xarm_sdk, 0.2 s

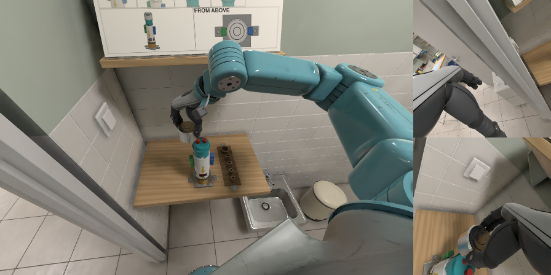R 454 -151 298, 0 0 -100, 91 42 0, 52, tips 15 12 125, 21 79 125, 4 78 126. L 284 293 508, 0 0 -100, -100 0 0, 96, tips 15 12 123, 21 -106 124, 4 -106 125. Base. Head -28 45. Camera 126 -38 605, 62 -33 -71, -47 -88 0
right.set_servo_cartesian([453.8, -151.5, 298.1, 179.8, 0.0, 114.7])
right.set_gripper_position(457)
right.move_thumb(15.1, 11.9, 124.5)
right.move_index(21.1, 78.9, 125.3)
right.move_middle(4.3, 78.0, 125.5)
left.set_servo_cartesian([284.2, 292.6, 508.4, -180.0, 0.0, -90.0])
left.set_gripper_position(850)
left.move_thumb(15.2, 12.0, 123.1)
left.move_index(21.2, -105.7, 124.2)
left.move_middle(4.1, -106.2, 125.3)
base.move(0.0, 0.0, 0.0)
head.move(-28.3, 45.2)

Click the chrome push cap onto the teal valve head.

right.set_servo_cartesian([441.2, -179.5, 293.1, 180.2, -0.1, 117.2])
right.set_gripper_position(326)
right.move_thumb(18.8, 48.9, 114.6)
right.move_index(20.7, 55.6, 119.9)
right.move_middle(4.6, 64.6, 122.3)
left.set_servo_cartesian([284.2, 292.6, 508.5, -180.0, 0.0, -90.0])
base.move(0.1, -0.1, 0.0)
head.move(-28.2, 45.1)
